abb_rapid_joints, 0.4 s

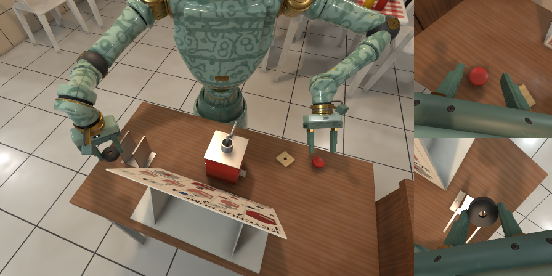R joints 71 40 -41 81 117 -143 -129, 579 -337 163, 3 0 -100, 49 -87 1, 47. L joints 50 76 -72 128 25 -65 -79, 494 342 75, 76 6 -64, 7 -100 0, 62. Torso joints 264. Camera 923 -18 732, -58 -4 -81, -4 100 -2
T_ROB_R: MoveAbsJ [70.7,40.4,-40.7,81.0,116.9,-143.2,-128.6], vmax, fine, tool0;
T_ROB_R: g_MoveTo 47.1;
T_ROB_L: MoveAbsJ [49.9,76.0,-72.2,128.2,25.3,-65.1,-78.7], vmax, fine, tool0;
T_ROB_L: g_MoveTo 62.3;
Set_torso [263.5];

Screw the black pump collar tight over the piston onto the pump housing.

T_ROB_R: MoveAbsJ [77.9,36.3,-51.9,87.8,124.9,-142.6,-129.8], vmax, fine, tool0;
T_ROB_R: g_MoveTo 41.1;
T_ROB_L: MoveAbsJ [49.9,76.0,-72.2,128.3,25.3,-65.1,-78.7], vmax, fine, tool0;
